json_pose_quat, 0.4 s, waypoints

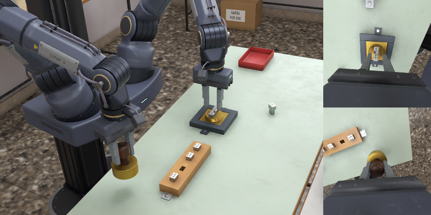R 445 -323 123, 0 0 -100, -12 -99 0, 35. L 459 69 66, 0 0 -100, -99 -14 0, 32. Base. Camera 1064 -891 782, -55 64 -54, 79 61 -7
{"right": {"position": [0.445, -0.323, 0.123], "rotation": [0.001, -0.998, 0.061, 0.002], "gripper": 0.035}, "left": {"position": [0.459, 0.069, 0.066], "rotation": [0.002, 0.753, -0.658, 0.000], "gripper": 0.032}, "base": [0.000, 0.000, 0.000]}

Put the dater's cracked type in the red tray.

{"right": {"gripper": 0.025}, "left": {"position": [0.462, 0.069, 0.042], "rotation": [-0.001, 0.763, -0.646, 0.001]}}
